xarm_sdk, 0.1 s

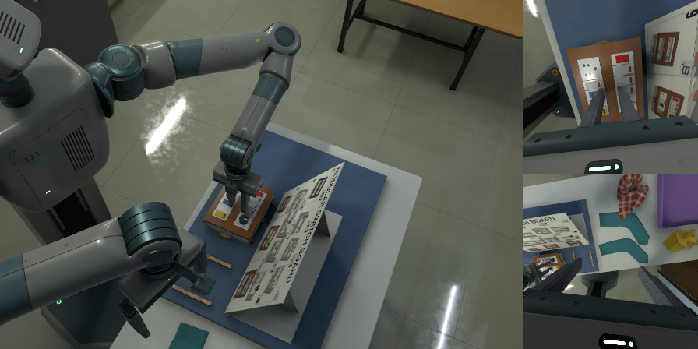R 595 -78 1279, 0 0 -100, 0 -100 0, 128. L 387 317 877, 0 0 -100, 96 27 0, 31. Base. Camera 892 -219 2133, -35 44 -83, 76 65 3
right.set_servo_cartesian([594.6, -77.6, 1278.7, 179.9, 0.1, 0.0])
right.set_gripper_position(850)
left.set_servo_cartesian([387.1, 316.6, 876.9, 179.8, 0.2, 105.6])
left.set_gripper_position(204)
base.move(0.0, 0.0, 0.0)

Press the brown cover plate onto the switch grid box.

right.set_servo_cartesian([594.8, -77.5, 1278.8, 179.8, 0.1, 0.0])
left.set_servo_cartesian([386.2, 319.7, 882.3, 179.9, 0.2, 105.6])
base.move(0.1, -0.1, 0.0)
